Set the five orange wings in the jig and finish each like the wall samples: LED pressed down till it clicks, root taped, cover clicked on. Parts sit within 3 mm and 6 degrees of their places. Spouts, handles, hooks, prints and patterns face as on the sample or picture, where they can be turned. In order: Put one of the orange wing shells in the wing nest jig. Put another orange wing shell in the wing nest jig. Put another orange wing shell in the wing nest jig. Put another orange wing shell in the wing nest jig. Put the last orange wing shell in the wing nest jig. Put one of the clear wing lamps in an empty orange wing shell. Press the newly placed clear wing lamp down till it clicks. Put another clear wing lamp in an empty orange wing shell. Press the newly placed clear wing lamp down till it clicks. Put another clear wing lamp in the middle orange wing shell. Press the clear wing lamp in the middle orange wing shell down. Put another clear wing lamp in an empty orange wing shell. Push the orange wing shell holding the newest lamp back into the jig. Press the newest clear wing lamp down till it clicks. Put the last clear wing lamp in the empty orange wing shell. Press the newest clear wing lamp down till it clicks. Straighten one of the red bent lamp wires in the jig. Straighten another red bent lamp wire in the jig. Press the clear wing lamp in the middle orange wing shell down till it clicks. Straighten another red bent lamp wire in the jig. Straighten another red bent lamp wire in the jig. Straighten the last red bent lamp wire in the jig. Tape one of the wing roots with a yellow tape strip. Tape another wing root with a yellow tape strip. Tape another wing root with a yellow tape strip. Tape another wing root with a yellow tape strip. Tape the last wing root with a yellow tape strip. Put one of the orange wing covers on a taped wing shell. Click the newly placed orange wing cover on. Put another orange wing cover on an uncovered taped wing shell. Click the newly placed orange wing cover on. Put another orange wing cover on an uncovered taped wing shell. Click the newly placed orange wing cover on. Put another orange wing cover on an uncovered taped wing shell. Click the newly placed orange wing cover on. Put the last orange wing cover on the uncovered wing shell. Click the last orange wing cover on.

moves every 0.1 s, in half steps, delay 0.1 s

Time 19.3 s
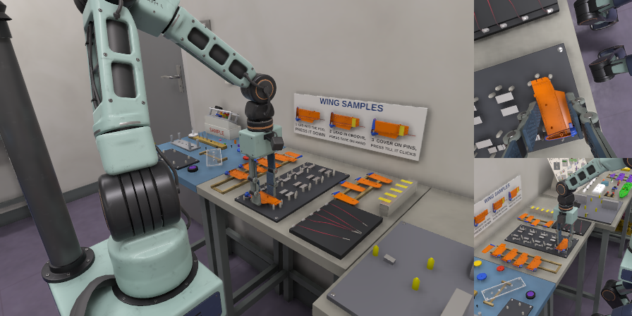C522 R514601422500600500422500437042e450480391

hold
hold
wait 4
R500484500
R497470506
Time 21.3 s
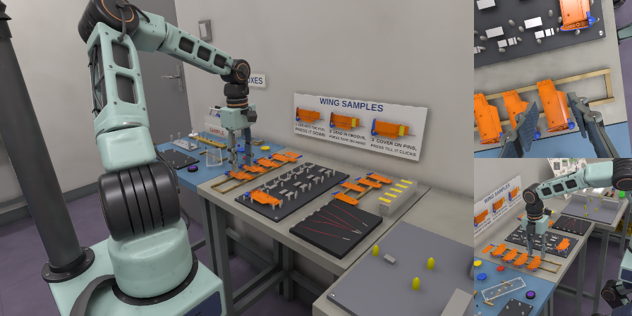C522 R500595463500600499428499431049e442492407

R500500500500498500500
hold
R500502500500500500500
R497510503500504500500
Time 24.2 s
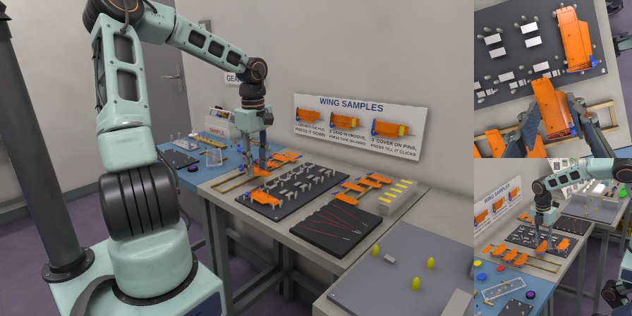C522 R513594448499600500424499435042e448487402

R554504435499504499500
R539512454
R525518471
R510514487
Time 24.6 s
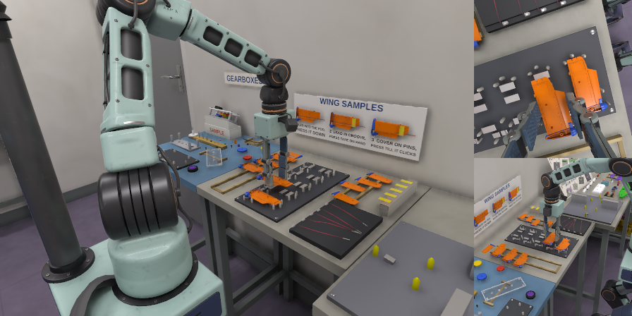C522 R524595434499600500422499437042e454485401

hold
hold
hold
hold
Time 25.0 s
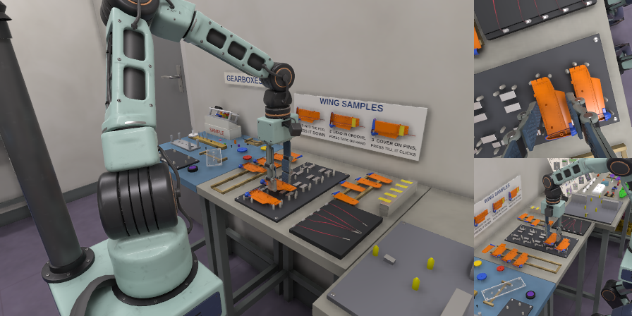C522 R526597432499600499422499437042e455485401

R500510503
R500520503501500499500
R500522503
R500516500
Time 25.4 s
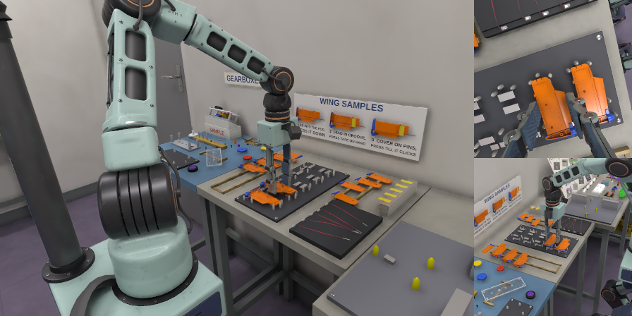C522 R526599433500600500422500437042e456486402

R500508500
hold
hold
R500500500500498500507
hold
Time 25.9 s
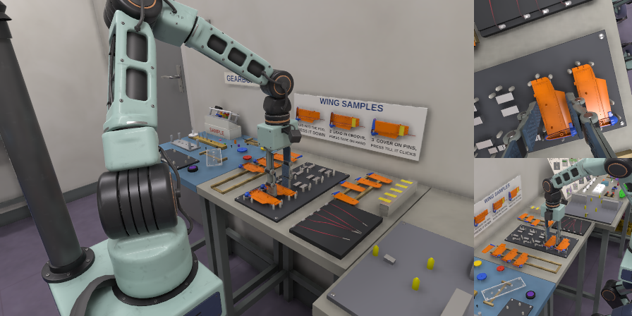C522 R526601433500600500422500437042e456487403

hold
hold
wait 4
R500484500
R497470506
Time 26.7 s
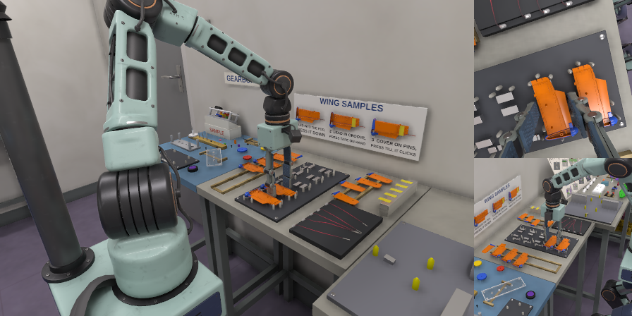C522 R526601433500600500423500437049e456487403

R488466530
R481472560
R473486582
R470500591
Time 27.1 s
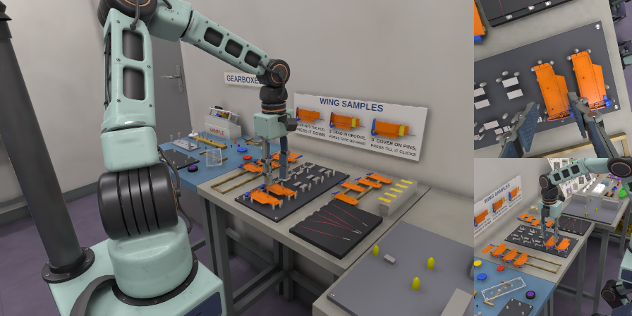C522 R523594439500600500423500437049e453486402

R469504595501502501500e485538544
R469504595
R469504590
R472504581
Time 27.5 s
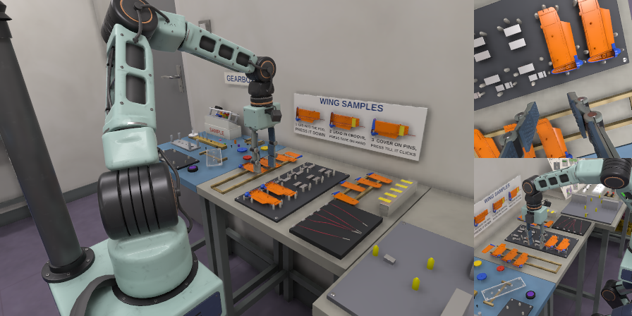C522 R516594460500600499422499437049e450494411

R478504563
R488502541
R495500520
hold
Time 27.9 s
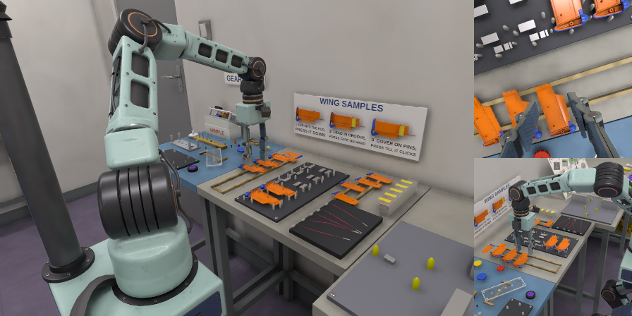C522 R511595474500600499422499437049e450500417

hold
R499510501500498500500
R496522504500496500500
R496528504500496500500
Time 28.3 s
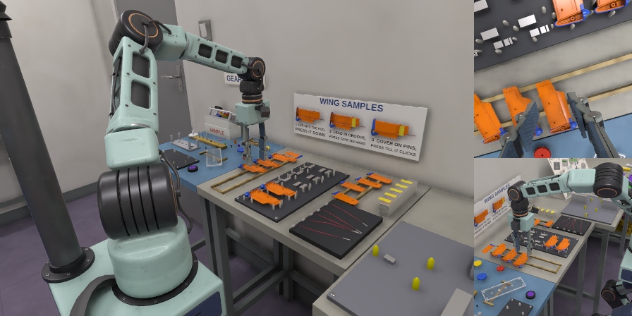C522 R511596474499600500422499437049e450500417

R497526503500496500500
R499522501
R500518500
R500510500
